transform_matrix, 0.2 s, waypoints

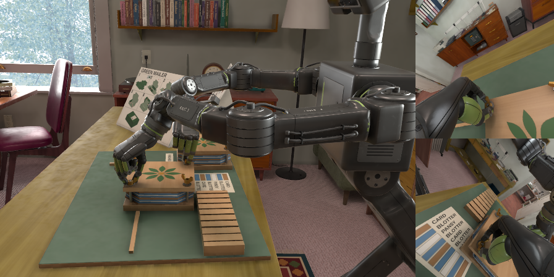R 487 -82 96, 11 3 -99, -23 97 0, 3, tips 12 34 124, 16 59 125, 7 44 67, -9 40 59, -21 40 53. L 631 76 97, 0 -2 -100, -94 -35 1, 2, tips 20 -34 124, 16 -59 125, 6 -44 67, -10 -40 59, -21 -40 54. Base. Camera 447 991 508, -2 -95 -31, -100 1 2
right matrix: -0.967 -0.231 0.107 0.487 -0.230 0.973 0.026 -0.082 -0.110 0.001 -0.994 0.096; gripper: 0.003; thumb: 0.012 0.034 0.124; index: 0.016 0.059 0.125; middle: 0.007 0.044 0.067; ring: -0.009 0.040 0.059; little: -0.021 0.040 0.053
left matrix: 0.349 -0.937 0.001 0.631 -0.937 -0.349 -0.022 0.076 0.021 0.007 -1.000 0.097; gripper: 0.002; thumb: 0.020 -0.034 0.124; index: 0.016 -0.059 0.125; middle: 0.006 -0.044 0.067; ring: -0.010 -0.040 0.059; little: -0.021 -0.040 0.054
base: 0.000 0.000 0.000

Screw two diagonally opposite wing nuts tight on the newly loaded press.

right matrix: -0.967 -0.230 0.109 0.487 -0.229 0.973 0.025 -0.082 -0.111 0.000 -0.994 0.097; gripper: 0.000; thumb: 0.019 0.047 0.120; index: 0.017 0.049 0.122; middle: 0.007 0.044 0.064; ring: -0.010 0.041 0.057; little: -0.021 0.041 0.051
left matrix: 0.349 -0.937 0.001 0.631 -0.937 -0.349 -0.023 0.076 0.022 0.007 -1.000 0.097; gripper: 0.000; thumb: 0.016 -0.049 0.119; index: 0.018 -0.044 0.120; middle: 0.006 -0.044 0.066; ring: -0.010 -0.041 0.057; little: -0.021 -0.040 0.052
